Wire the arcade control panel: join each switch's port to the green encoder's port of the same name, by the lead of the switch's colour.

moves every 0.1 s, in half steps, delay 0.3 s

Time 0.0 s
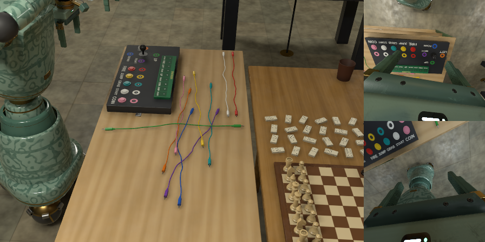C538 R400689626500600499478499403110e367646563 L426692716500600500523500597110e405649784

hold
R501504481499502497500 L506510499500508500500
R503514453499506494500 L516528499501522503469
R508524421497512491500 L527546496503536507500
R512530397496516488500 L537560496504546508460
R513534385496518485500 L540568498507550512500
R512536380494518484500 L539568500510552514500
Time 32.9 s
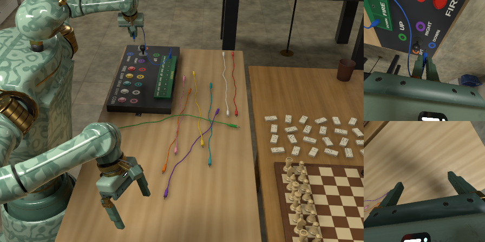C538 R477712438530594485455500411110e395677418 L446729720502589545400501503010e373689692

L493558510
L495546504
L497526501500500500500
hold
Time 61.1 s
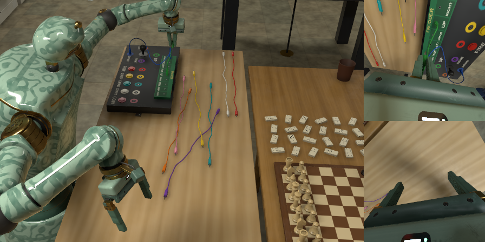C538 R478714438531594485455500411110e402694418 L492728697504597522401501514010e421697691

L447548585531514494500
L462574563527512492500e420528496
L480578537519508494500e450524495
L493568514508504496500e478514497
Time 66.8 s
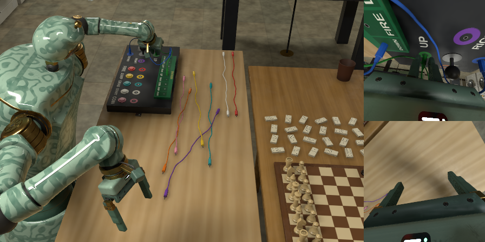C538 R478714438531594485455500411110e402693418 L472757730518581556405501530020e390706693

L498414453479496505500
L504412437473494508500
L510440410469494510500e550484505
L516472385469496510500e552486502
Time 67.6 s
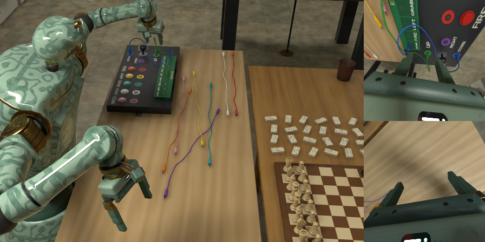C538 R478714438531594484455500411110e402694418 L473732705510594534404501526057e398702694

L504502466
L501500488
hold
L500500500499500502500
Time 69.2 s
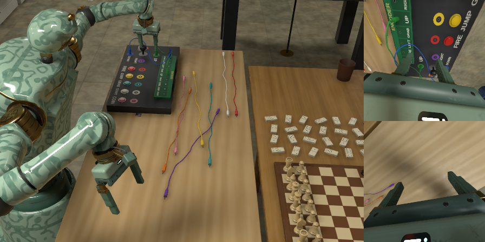C538 R471714453531594485456500410110e395693432 L465733698504599517402500522057e397700708

hold
hold
hold
hold
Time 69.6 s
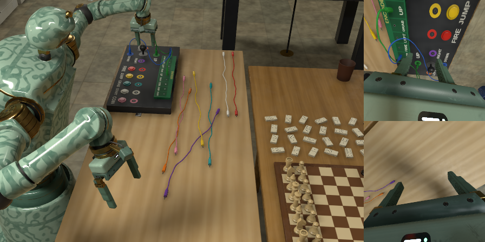C538 R469715456531594485456500410110e393693435 L463732701504599517402500522057e394700711

hold
hold
L503500471494500501500
L510500436489498502500
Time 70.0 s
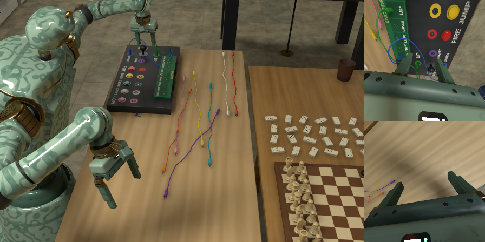C538 R470714456531594485456500410110e393693435 L463733702504599517402500522057e394700711

L514500408483496503500
L518498389478496504500
L517498379475496505500
L519500377475496505500
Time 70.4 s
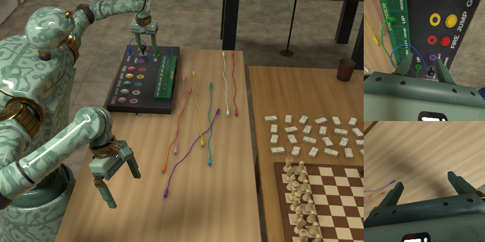C538 R469714456531594485456500410110e393693435 L464733695503599513402500521057e397699711

L520498375475496505500
L518498374473496504500
L518498374473496504500e563494475
L520498375473496504500e564492471
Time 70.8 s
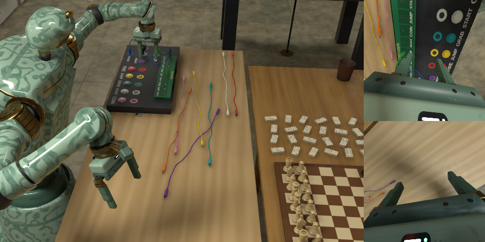C538 R470714456531594485456500410110e393693435 L468733669499600496402500518057e410699708

L520496375474496502500e559490470
L520496375474496502500e560488466
L521496377474496502500e560490461
L521496377473496501500e558492457
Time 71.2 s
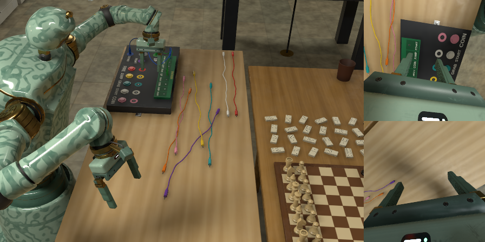C538 R470714456531594485456500410110e393693435 L472733642496597478401499515057e424698703

L521494377473496501500e555492455
L521494377473496501500e557500449
L522496375473496501500e556508446
L522496375473494501500e554510442
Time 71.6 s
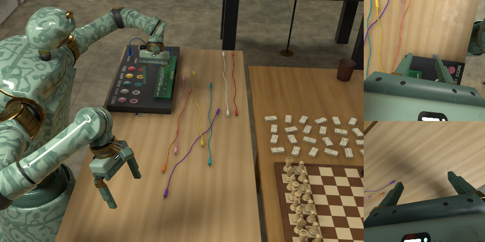C538 R470714456531594485456500410110e393694435 L477732615495592460401499512057e438695694

L521494377474494499500e550510437
L521494377474496499500e547514435
L521494377474496499500
L523498378474494499500
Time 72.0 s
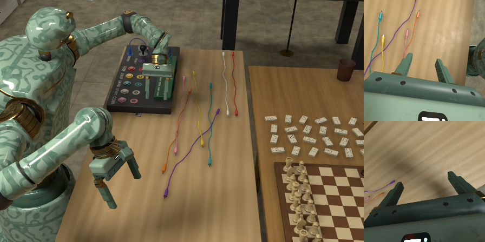C538 R470715456531594485456500410110e394694435 L481732588494582444400499509057e450696682

L522510382474494499500
L521530391474494499500
L517560415474494499500
L513588441474496499500
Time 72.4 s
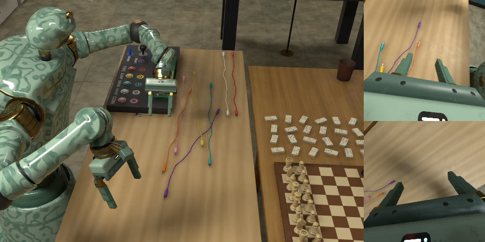C538 R470714456531594485456500410110e393694435 L486731561496571430400499506057e461700666

L509598470477496499500
L505594486484496499500
L503574495492496497500
L501552498
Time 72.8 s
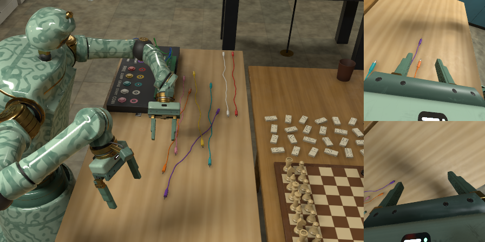C538 R470714456531594485456500410110e393694435 L489744541497556418400499503057e464715654

L500526500
L500508500500500500500
hold
hold
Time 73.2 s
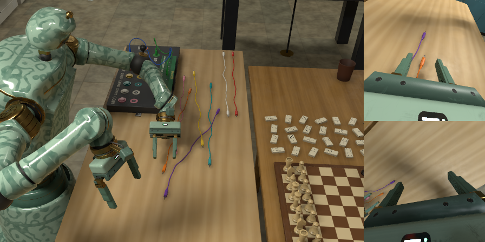C538 R470714456531594485456500410110e393694435 L490761539499550413400500501057e460729653

L499500502500500500468
L500502500
L501506496
L502508494
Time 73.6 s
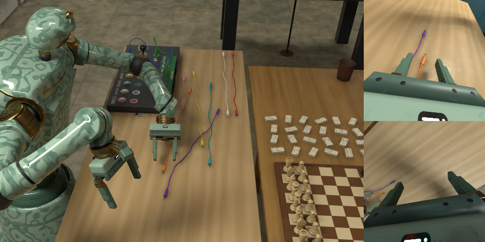C538 R470714456531594485456500410110e393694435 L490761539499550413400500501057e460730652

L503510495
L501508496
L499508494
L498508496
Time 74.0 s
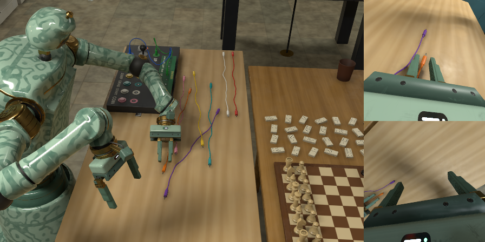C538 R470714456531594485456500410110e393694435 L490763538499550413400500501025e460730651

L496508495
L496508495
L499508494
L501508496
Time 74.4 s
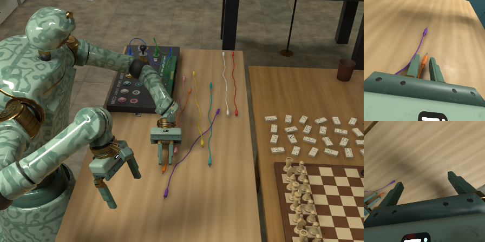C538 R470714456531594485456500410110e393694435 L490765537499550413400500501025e460732650

L498506496
L498506496
L498506496
L498506496
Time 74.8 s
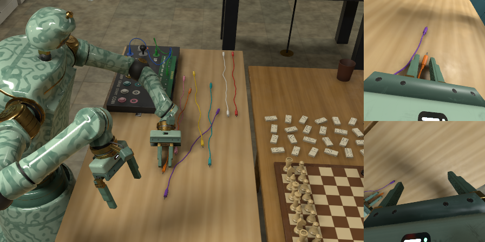C538 R470714456531594485456500410110e393694435 L490767536499550413400500501025e460733649

L500498500
hold
hold
L497498501
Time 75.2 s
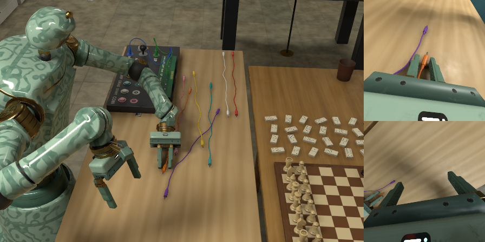C538 R469714456531594485456500410110e393694435 L490768536499550413400500501025e459734648

hold
hold
L499500502500500500475
hold
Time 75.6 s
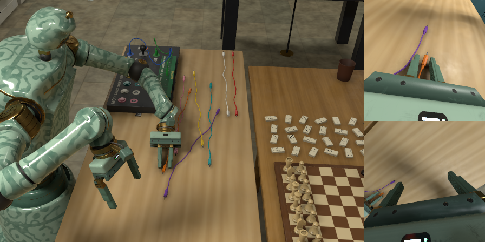C538 R469714456531594485456500410110e393694435 L490768535499550413400500501025e459733648

hold
hold
hold
hold
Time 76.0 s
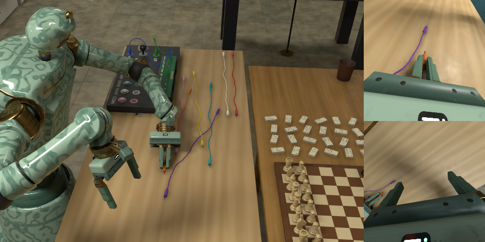C538 R469714456531594485456500410110e393694435 L490768536499550413400500501010e459734648

L500472500
L499442502503502499500
L495414507511510498500
L493398514520518499500
L493390522526522498500
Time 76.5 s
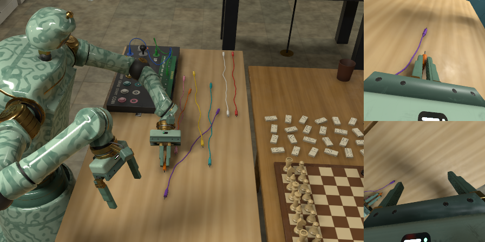C538 R470714456531594485456500410110e393694435 L490764536499550414400500501010e460732649

L491390530528524498500
L491398552529526496500
L491414576531528494500
L492446601530526491500
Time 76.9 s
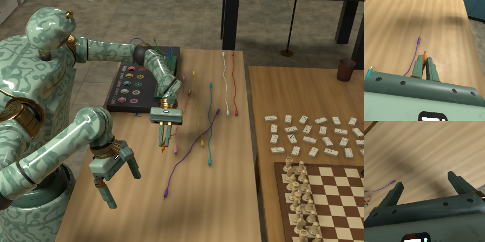C538 R470714456531594485456500410110e393694435 L489739541488565425401500516010e466709648

L491474620530526491500
L492492628530528491500
L494500629530528489500
L494504629528526488500
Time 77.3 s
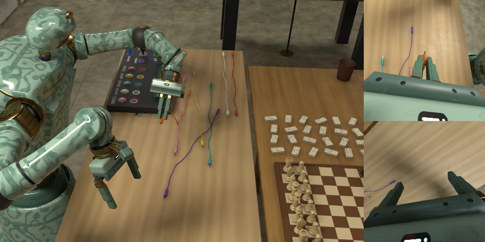C538 R470714456531594485456500410110e393694435 L488727558481579442405501532010e465697652

L493504631529526486500
L494504629527526485500
L497502629526526484500
L497502631527528482500
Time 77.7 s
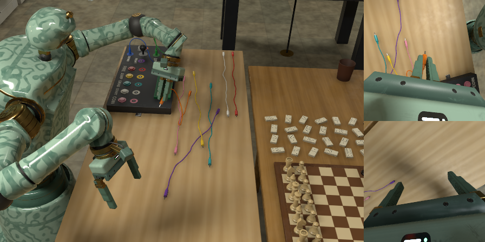C538 R470714456531594485456500410110e393694435 L486727589480592466415501552010e458689668

L497502629525528481500
L499502630524526480500
L499502630524526480500
L500500628522526479500
